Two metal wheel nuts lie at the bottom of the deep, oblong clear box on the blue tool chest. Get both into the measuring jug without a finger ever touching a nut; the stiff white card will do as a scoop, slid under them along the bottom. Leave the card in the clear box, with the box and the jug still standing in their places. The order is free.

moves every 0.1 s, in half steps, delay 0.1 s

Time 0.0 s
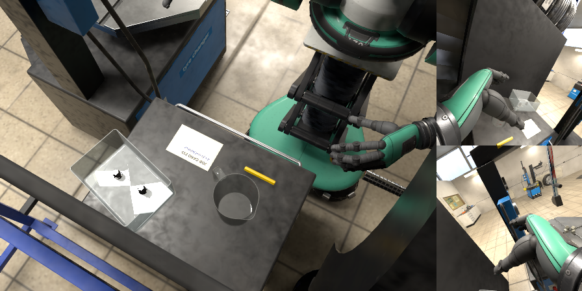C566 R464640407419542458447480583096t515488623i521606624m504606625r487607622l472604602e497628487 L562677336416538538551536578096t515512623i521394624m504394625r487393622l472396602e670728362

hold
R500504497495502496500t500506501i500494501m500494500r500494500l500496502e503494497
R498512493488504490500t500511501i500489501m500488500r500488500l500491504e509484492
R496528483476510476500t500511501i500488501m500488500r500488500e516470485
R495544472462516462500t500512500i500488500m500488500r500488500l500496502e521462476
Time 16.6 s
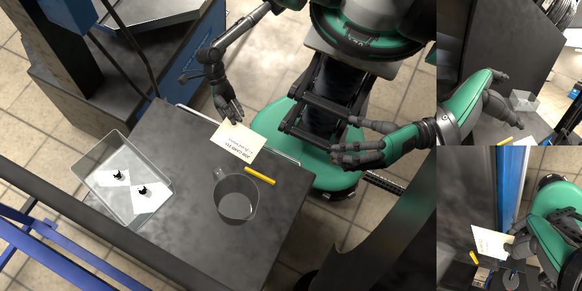C566 R504763386546514413493599512009t514536624i521559625m501560625r487556622l472558609e544733486 L562677336416538538551537578096t515512623i521394624m504394625r487393622l472396602e670728362

Rt501496501r500507500l500507500
Rm502500500
R498500499500496500500
R495500496501490498500
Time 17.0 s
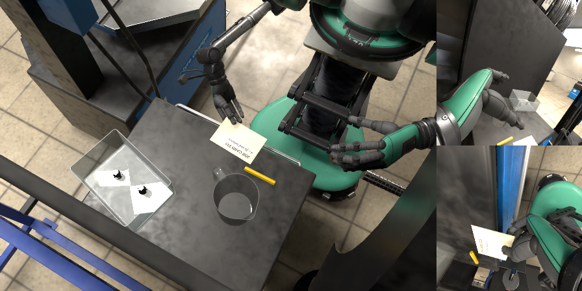C566 R504763386547514413493599512016t515531625i521562625m503563625r487563622l472564609e544733486 L562677336416538538551537578096t515512623i521394624m504394625r487393622l472396602e670728362

R491500495501480498500
R487500491500472500500
R484498491500468500500
R484498491498468499500
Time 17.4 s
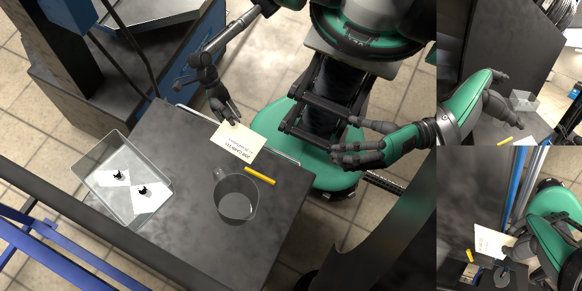C566 R502763384562514423491599511016t515531625i521562625m504562625r487563622l472564609e532734483 L562677336416538538551537578096t515512623i521394624m504394625r487393622l472396602e670728362

R490498494500476500500
R493498496500484500500
hold
hold
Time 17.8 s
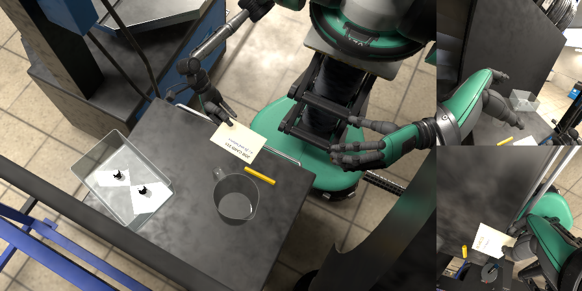C566 R500763384571514431490599510016t515531625i521562625m504562625r487563622l472564609e526734480 L562677336416538538551536578096t515512623i521394624m504394625r487393622l472396602e670728362

hold
R500500500t500507500i500495500m500495500r500494500l500495500
hold
Rt500506500i500495500m500495500r500494500l500494500
Rt500506500i500494500m500495500r500494499l500494500
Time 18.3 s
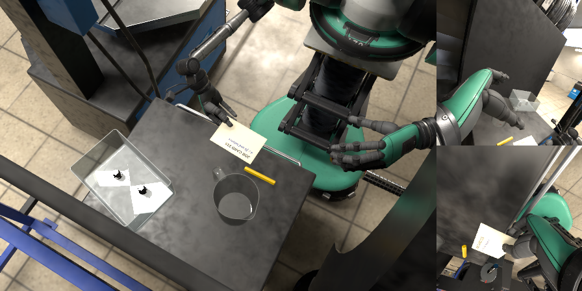C566 R500763384571514431490599510005t515538625i521558625m504558625r487557622l472559609e525734480 L562677336416538538551536578096t515512623i521394624m504394625r487393622l472396602e670728362

Rt500506500i500495500m500495500r500494500l500494500
Ri500494500m500494500
Rt501509497i500497499m500499499r501498499l501496500
Rt502522490i499491495m501496497r501495498
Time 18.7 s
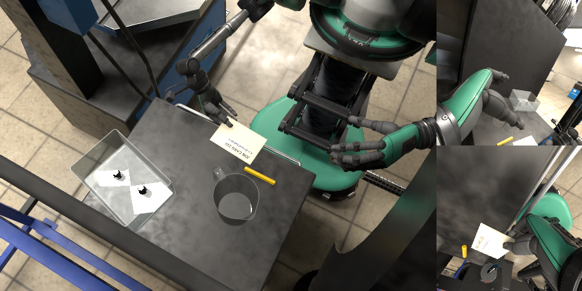C566 R500763384571514431490599510000t515540626i521553626m504553626r487553622l472553609e525734480 L562677336416538538551537578096t515512623i521394624m504394625r487393622l472396602e670728362

Rt504533482i499485492m501493495r501494497
Rt504534481i499483491m501492495r501494497
Rm500491495l500499500
R500496500
R500488500
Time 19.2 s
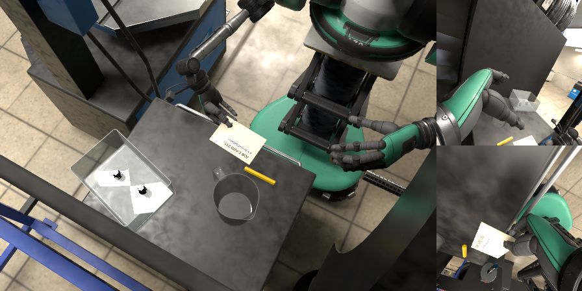C566 R501762384571514431490599509000t515543624i521553625m504553625r487553622l473551609e525734480 L562677336416538538551537578096t515512623i521394624m504394625r487393622l472396602e670728362

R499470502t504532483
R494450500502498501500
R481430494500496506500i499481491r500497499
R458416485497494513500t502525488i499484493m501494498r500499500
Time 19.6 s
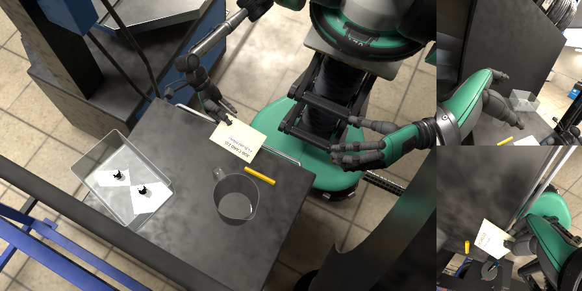C566 R500757384572514432490599510000t516544624i521554625m503553624r488551621l473551609e524734480 L562677336416538538551536578096t515512623i521394624m504394625r487393622l472396602e670728362

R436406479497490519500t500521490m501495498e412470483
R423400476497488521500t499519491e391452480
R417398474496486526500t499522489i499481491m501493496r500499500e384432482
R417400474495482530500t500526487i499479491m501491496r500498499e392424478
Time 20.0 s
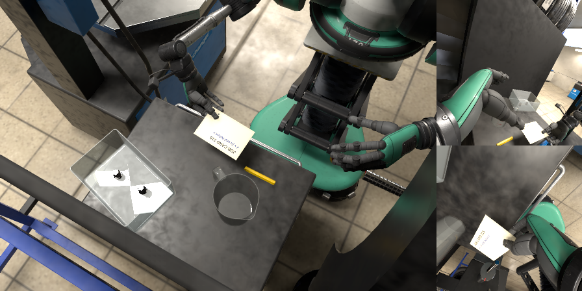C566 R489738381574523436477597508000t518545623i521556626m503554625r488550621l473551609e507728477 L562677336416538538551537578096t515512623i521394624m504394625r487393622l472396602e670728362

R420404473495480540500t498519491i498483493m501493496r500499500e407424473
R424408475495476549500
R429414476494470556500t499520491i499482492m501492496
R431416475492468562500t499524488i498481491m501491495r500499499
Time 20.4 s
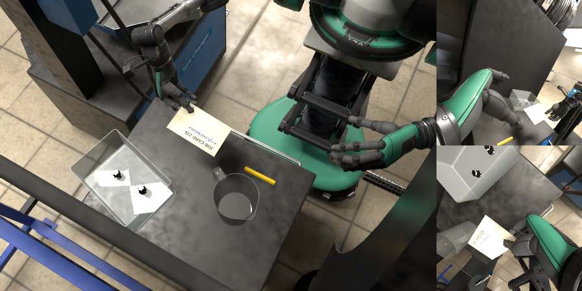C566 R473719376573542446450587500000t517545624i522555626m504554625r488548621l473551609e487712471 L562677336416538538551537578096t515512623i521394624m504394625r487393622l472396602e670728362

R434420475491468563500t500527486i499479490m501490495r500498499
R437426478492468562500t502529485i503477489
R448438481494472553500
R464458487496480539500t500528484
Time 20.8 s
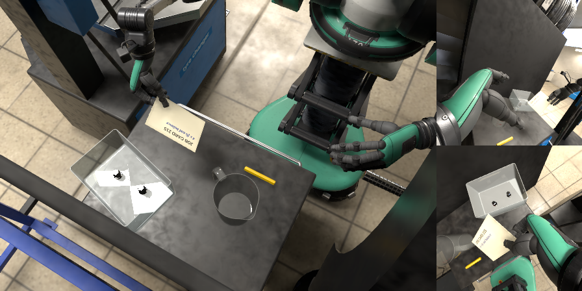C566 R458703372559570460420557481000t516545623i519555626m504553625r488547620l473551609e477697466 L562677336416538538551537578096t515512623i521394624m504394625r487393622l472396602e670728362

R481476492496490523500
hold
Rt498521490i499481491m500492496
Rt497518492i499482492m500493496
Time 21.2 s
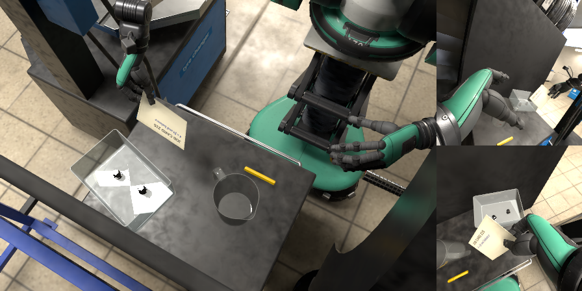C566 R453698370549579463413540472000t517545623i521555626m504553625r488547620l473551609e475693465 L562677336416538538551536578096t515512623i521394624m504394625r487393622l472396602e670728362

Ri499483492r500500501
Rt498523489i499481491m501492495
Rr500499500
Rt499524488r501498499
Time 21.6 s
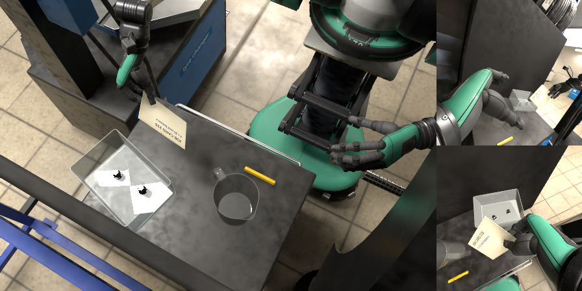C566 R453698370549579463413540472000t516544624i520554626m503554625r488547621l473551609e475693465 L562677336416538538551536578096t515512623i521394624m504394625r487393622l472396602e670728362

Ri501481491m501492496
hold
Ri500480491
Ri496483492m501490495
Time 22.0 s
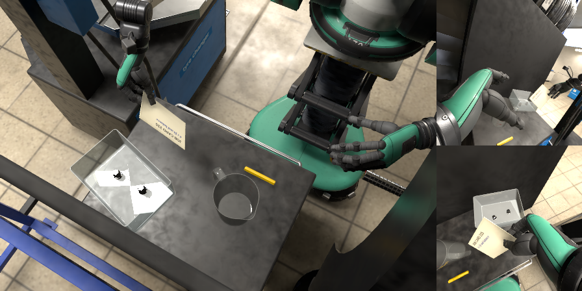C566 R453698370549579463413540472000t516544624i524553625m504555626r489546620l473551609e475693465 L562677336416538538551536578096t515512623i521394624m504394625r487393622l472396602e670728362

R498500496499496504500
R496500489500492513500
R492500475498484527500
R489502461495474543500
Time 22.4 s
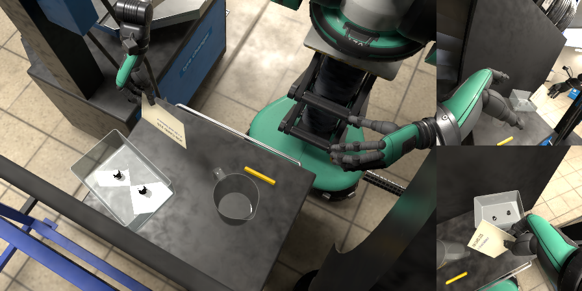C566 R452698369546581464412537470000t515544624i522554625m504555626r489545620l473551609e475693465 L562677336416538538551537578096t515512623i521394624m504394625r487393622l472396602e670728362

R485506450493468557500t500525488i498481491m501489494
R482508445493464563500t501529485i498479490m501488494
R483508443492464564500t502532482i498477488m501487493r500499499
R483508443491462566500t503534481i500475487
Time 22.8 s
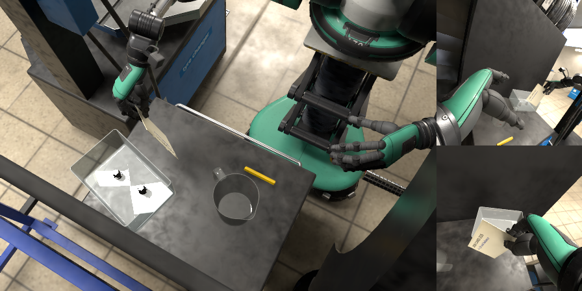C566 R448699360521592468413503450000t515545624i519554625m505555625r489545620l473551609e475694462 L562677336416538538551537578096t515512623i521394624m504394625r487393622l472396602e670728362

R482512445492464564500t503533481m500486492
R482520447495466559500i498476487
R485542453499472541500
R486570461506482518500
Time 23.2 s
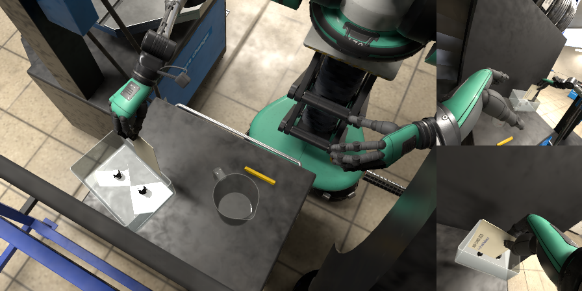C566 R443702348488593465436466431000t515545624i521554625m505555625r489544619l473551609e476696461 L562677336416538538551537578096t515512623i521394624m504394625r487393622l472396602e670728362

R488588474509492502500
R493592484508498497500
R495584490
R495572493496500502500t501526486i498480490m500488493r500501501
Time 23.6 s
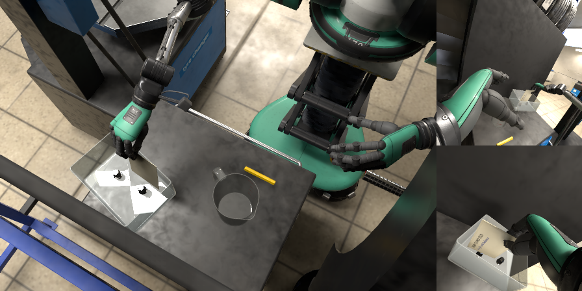C566 R441718342484594469444465424000t515545624i521554625m505555625r489544619l473551609e478702457 L562677336416538538551536578096t515512623i521394624m504394625r487393622l472396602e670728362

R488556490487500510500t500522489i498482491m499489494
R479538479477500520500m499489494
R471524470472502526500t501524488i498482491
R472530465471500528500t502528486i496480490m501487493r500499499
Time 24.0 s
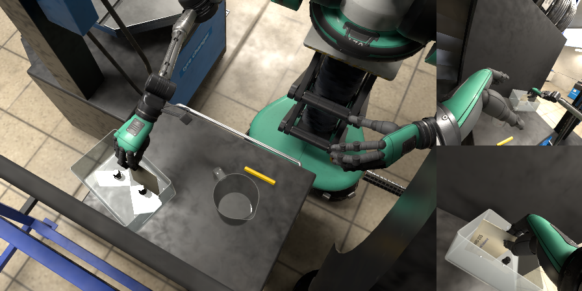C566 R437728338476588458448452429000t515545623i523554625m503555626r489546620l473551609e482711457 L562676336416538538551537578096t515512623i521394624m504394625r487393622l472396602e670728362

R474532469475500523500t503531484i497478489m502485492r500497498
R480524477483500517500t504532482i499475487m502484491
R489508488489500509500r500499500
Rt503529485i497477489m497485492r500501501
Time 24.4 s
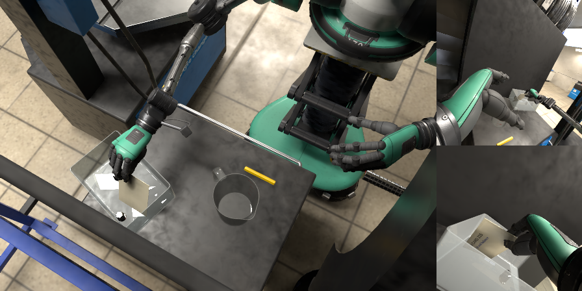C566 R431733332464576446456435438000t515545623i522554625m509555626r488544619l473551609e488719453 L562677335416538538551536578096t515512623i521394624m504394625r487393622l472396602e670728362

R500500500497502503500t502526487i498480490m495486492
Rt502521490i498482491m497487493
Rm501488493
Rt503522490
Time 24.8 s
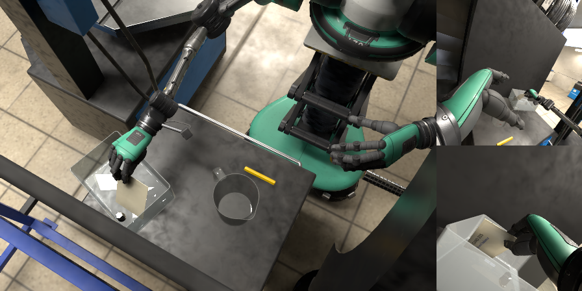C566 R431733332463575445457433439000t514544624i521554625m502555625r488544619l473551609e489720453 L562677336416538538551537578096t515512623i521394624m504394625r487393622l472396602e670728362

R500494497501504498500t503523489
R501488493503512497500
R500476484505522494500
R501466474509534492500t503525488i499481491
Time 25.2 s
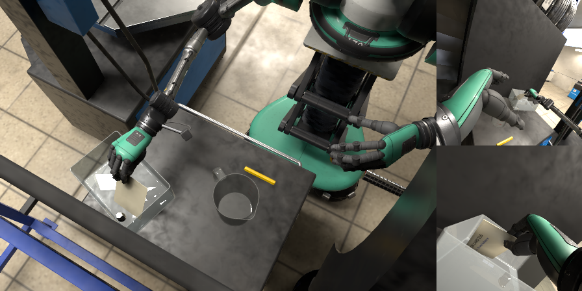C566 R431732331462575447454434440000t515544624i521554625m504555625r488544619l473551609e490721451 L562677336416538538551537578096t515512623i521394624m504394625r487393622l472396602e670728362

R498458472508534494500t504527486i499480490m501487493
R492460475505520497500t504531483i499478488m501486492r500499500
R484472479501508498500t505532483i499476488m500485492
R482490484t505533482
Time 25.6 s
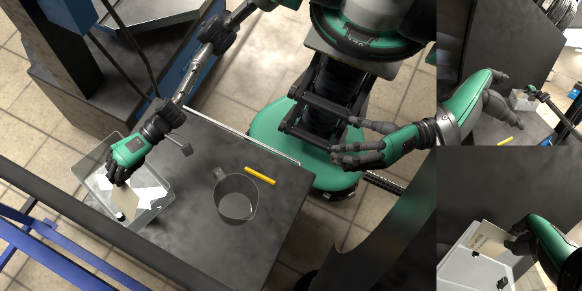C566 R430725327456580459440440448000t515545624i520554625m507555625r488544619l473551609e493723438 L562677335416538538551536578096t515512623i521394624m504394625r487393622l472396602e670728362

R486506488t503526487i498481491m496487493r500503501
R495514493t503521490i498484492m496487493
R504516501m498487493e501500508
R512516513t504522490m502488493r500499499e502506520
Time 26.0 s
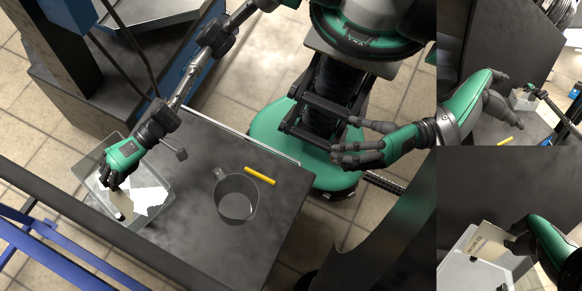C566 R427725324456580459439440449000t515544624i522553625m503555626r488546620l473551609e493722434 L562677336416538538551536578096t515512623i521394624m504394625r487393622l472396602e670728362

R513512516
Ri499482492
Ri499482491r500501501
hold
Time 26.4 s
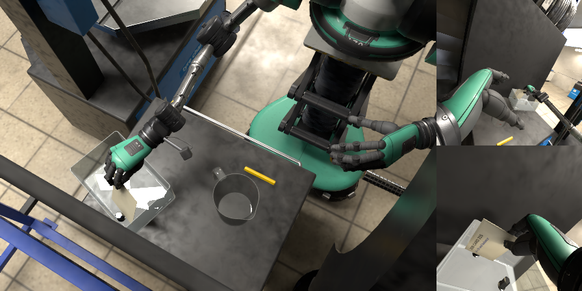C566 R429727326456580459439440449000t515544624i522553625m504554625r488544619l473551609e493723438 L562677336416538538551536578096t515512623i521394624m504394625r487393622l472396602e670728362

Ri494486494m500489494
R503498503497496500500
R506494502493492499500
R501486498492490501500t504523490i496485492
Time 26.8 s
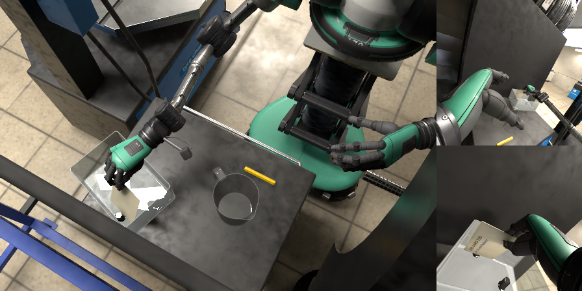C566 R430727326457579457440439448000t515543624i523553625m504555625r488545620l473551609e493723439 L562677336416538538551536578096t515512623i521394624m504394625r487393622l472396602e670728362

R492476491492492501500
R486478485
R483490483
R488506487
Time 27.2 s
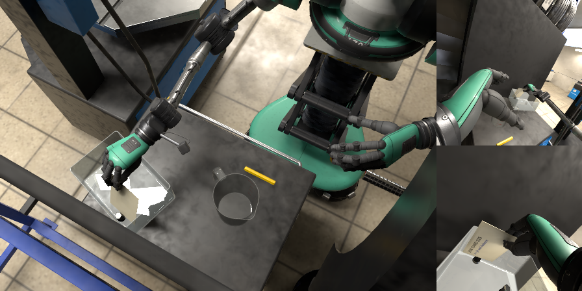C566 R428724324459577452442437448000t515543624i525552625m504555625r488545620l473551609e492721439 L562677336416538538551537578096t515512623i521394624m504394625r487393622l472396602e670728362

R495514493
R505520504
R515520516
R517514517t505523489i495484492m501488493r500499499
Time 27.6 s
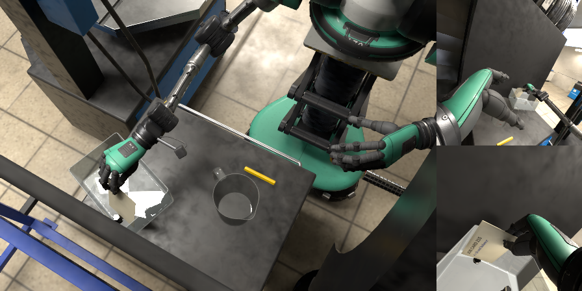C566 R427726323459577452442437448000t515543624i525552625m504555625r488545620l473551609e492721437 L562677336416538538551536578096t515512623i521394624m504394625r487393622l472396602e670728362

R509506511
hold
R500500500500498500500
Rt506523490r500501501
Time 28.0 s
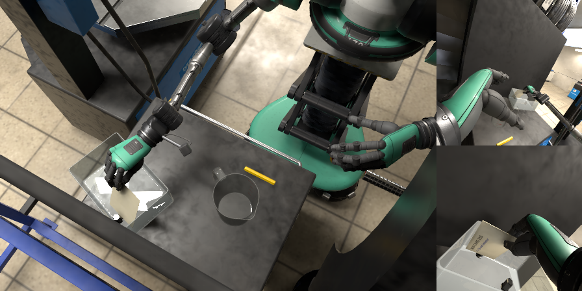C566 R429728325459577452442437449000t515544624i520553625m504554625r488544619l473551609e493723440 L562677336416538538551537578096t515512623i521394624m504394625r487393622l472396602e670728362

hold
hold
R507496504497504503500
R515492507493508505500
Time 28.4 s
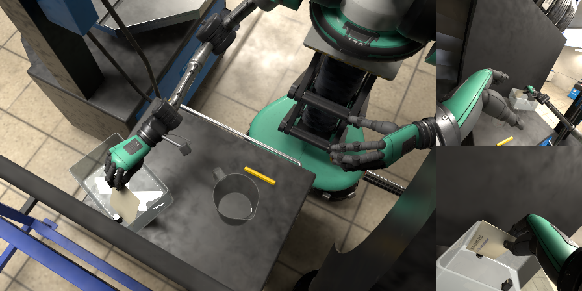C566 R429728325459577451443437448000t515543624i520553625m504554625r489544619l473551609e493723440 L562677336416538538551537578096t515512623i521394624m504394625r487393622l472396602e670728362

R518484510488510508500t507525489i500482492r500499500
R515476510485508511500t507526487i499481491m501488493
R503484500487504512500t507530484i500479489m501487492
R491498489491502511500t507533481i500476487m500486492r500502501
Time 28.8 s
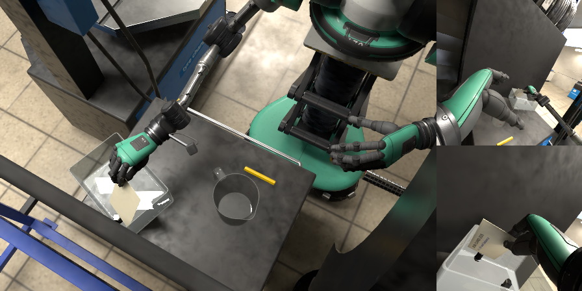C566 R432725327452571448443430456000t516544624i519554625m505554625r489543619l473551609e498728441 L562677336416538538551536578096t515512623i521394624m504394625r487393622l472396602e670728362

R491516489495500506500t505530484i497478489m498487493r499503501
R495526496497500503500t503523489i498482491m497489494
R500526500t503522490
R502520501m502491495
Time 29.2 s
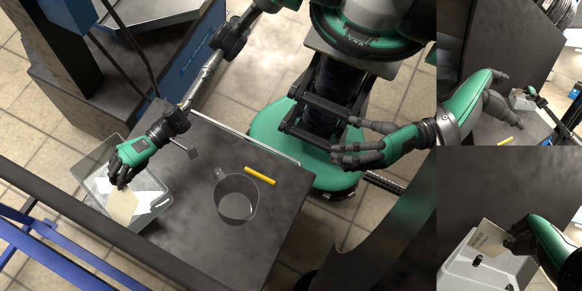C566 R431727325449566445447426460000t516544624i521554625m503553624r488545620l473551609e502730439 L562677336416538538551536578096t515512623i521394624m504394625r487393622l472396602e670728362

R500516500i502482492m500490495
R498514499t505524488i502482491r501500500
Rt505528486i502480490m501489494r501499500
R498506499t505532483i500478489m501488493r501498499
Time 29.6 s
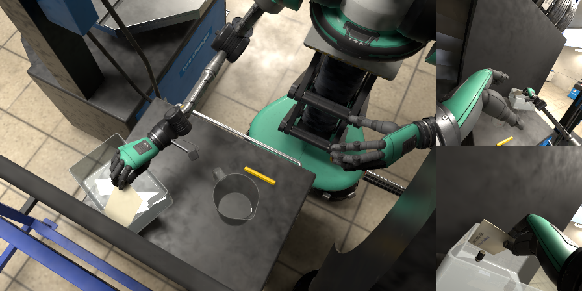C566 R431730326448566445447425460000t516543624i519553625m503554625r488546620l473551609e504731438 L562677336416538538551537578096t515512623i521394624m504394625r487393622l472396602e670728362

Rt504534482m501487493r500497499
Rt504534481i497478488r500498499
Rr499500500
R500504500r500503501
